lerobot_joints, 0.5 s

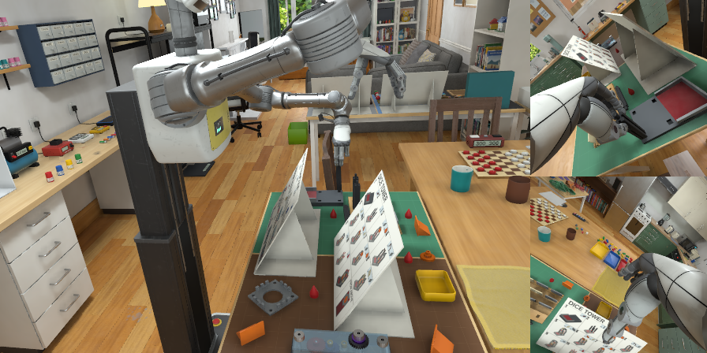R joints 100 43 -64 104 -108 94 -100, 563 7 526, 0 0 -100, 100 0 0, 104, tips 9 -10 133, 25 112 135, 7 113 135, -11 113 131. L joints 7 63 -11 103 99 -79 -71, 470 433 156, 0 -2 -100, -4 100 -2, 15, tips 16 -36 133, 25 -66 135, 7 -67 135, -11 -47 60. Torso joints 861. Base. Camera 460 -1066 769, -18 90 -40, 98 16 -8
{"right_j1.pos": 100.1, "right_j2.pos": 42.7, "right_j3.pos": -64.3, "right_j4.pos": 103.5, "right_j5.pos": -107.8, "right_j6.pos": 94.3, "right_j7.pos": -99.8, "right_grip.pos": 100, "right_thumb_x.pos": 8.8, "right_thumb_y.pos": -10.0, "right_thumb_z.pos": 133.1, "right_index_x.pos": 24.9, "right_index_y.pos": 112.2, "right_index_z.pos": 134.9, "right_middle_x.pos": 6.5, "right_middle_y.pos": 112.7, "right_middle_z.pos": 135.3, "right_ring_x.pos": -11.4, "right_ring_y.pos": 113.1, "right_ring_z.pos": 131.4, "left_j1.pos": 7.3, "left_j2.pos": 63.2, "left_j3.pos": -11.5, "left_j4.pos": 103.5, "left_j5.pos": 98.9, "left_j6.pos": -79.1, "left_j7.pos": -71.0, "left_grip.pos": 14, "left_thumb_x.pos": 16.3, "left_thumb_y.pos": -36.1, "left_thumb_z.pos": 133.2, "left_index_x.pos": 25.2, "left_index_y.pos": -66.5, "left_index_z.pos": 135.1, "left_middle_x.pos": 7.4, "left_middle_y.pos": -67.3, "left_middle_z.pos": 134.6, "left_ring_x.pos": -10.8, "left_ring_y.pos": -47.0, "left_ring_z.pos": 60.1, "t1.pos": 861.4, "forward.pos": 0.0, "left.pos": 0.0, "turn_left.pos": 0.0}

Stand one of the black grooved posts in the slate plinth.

{"right_j1.pos": 100.1, "right_j2.pos": 42.7, "right_j3.pos": -64.3, "right_j4.pos": 103.5, "right_j5.pos": -107.8, "right_j6.pos": 94.3, "right_j7.pos": -99.8, "right_grip.pos": 100, "right_thumb_x.pos": 8.8, "right_thumb_y.pos": -9.9, "right_thumb_z.pos": 133.1, "right_index_x.pos": 24.9, "right_index_y.pos": 112.2, "right_index_z.pos": 134.9, "right_middle_x.pos": 6.5, "right_middle_y.pos": 112.7, "right_middle_z.pos": 135.4, "right_ring_x.pos": -11.4, "right_ring_y.pos": 113.1, "right_ring_z.pos": 131.4, "left_j1.pos": 7.2, "left_j2.pos": 62.8, "left_j3.pos": -11.8, "left_j4.pos": 103.0, "left_j5.pos": 98.6, "left_j6.pos": -78.9, "left_j7.pos": -71.5, "left_grip.pos": 0, "left_thumb_x.pos": 17.9, "left_thumb_y.pos": -53.8, "left_thumb_z.pos": 126.7, "left_index_x.pos": 24.3, "left_index_y.pos": -57.5, "left_index_z.pos": 132.1, "left_middle_x.pos": 6.6, "left_middle_y.pos": -58.6, "left_middle_z.pos": 131.1, "left_ring_x.pos": -10.7, "left_ring_y.pos": -46.4, "left_ring_z.pos": 60.4, "t1.pos": 861.5, "forward.pos": 0.0, "left.pos": 0.0, "turn_left.pos": 0.0}
